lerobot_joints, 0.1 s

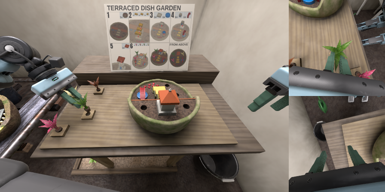R joints 143 62 -86 111 104 -105 41, 470 -322 149, 1 -2 -100, -19 98 -2, 62. L joints 119 75 -73 113 -56 85 -63, 433 292 95, -13 -56 -82, -98 21 1, 14. Torso joints 259. Base. Head 9 46. Camera 237 13 380, 69 11 -72, 16 -99 0
{"right_j1.pos": 142.9, "right_j2.pos": 61.9, "right_j3.pos": -85.7, "right_j4.pos": 111.3, "right_j5.pos": 103.8, "right_j6.pos": -105.4, "right_j7.pos": 40.6, "right_grip.pos": 57, "left_j1.pos": 118.8, "left_j2.pos": 75.4, "left_j3.pos": -72.5, "left_j4.pos": 112.8, "left_j5.pos": -56.2, "left_j6.pos": 85.0, "left_j7.pos": -63.2, "left_grip.pos": 13, "t1.pos": 258.6, "forward.pos": 0.0, "left.pos": 0.0, "turn_left.pos": 0.0, "pan.pos": 8.9, "tilt.pos": 46.1}

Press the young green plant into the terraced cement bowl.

{"right_j1.pos": 142.9, "right_j2.pos": 61.9, "right_j3.pos": -85.7, "right_j4.pos": 111.3, "right_j5.pos": 103.8, "right_j6.pos": -105.4, "right_j7.pos": 40.6, "right_grip.pos": 57, "left_j1.pos": 122.6, "left_j2.pos": 67.9, "left_j3.pos": -70.0, "left_j4.pos": 111.7, "left_j5.pos": -55.0, "left_j6.pos": 89.2, "left_j7.pos": -58.5, "left_grip.pos": 7, "t1.pos": 258.7, "forward.pos": -0.1, "left.pos": 0.1, "turn_left.pos": 0.0, "pan.pos": 8.9, "tilt.pos": 46.1}
